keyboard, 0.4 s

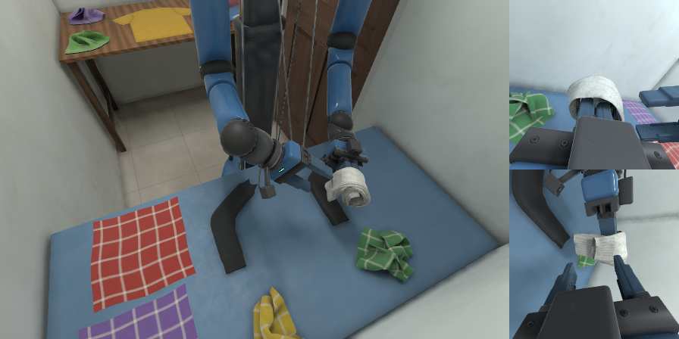R 161 491 347, 83 55 -7, 55 -84 -3, 62. L 252 504 340, -7 -1 -100, -96 -28 7, 6. Base. Camera 1444, 2 79 61, 100 -2 0

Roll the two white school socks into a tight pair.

R> d1 r4 s2 L> r2 k1 l7 x6
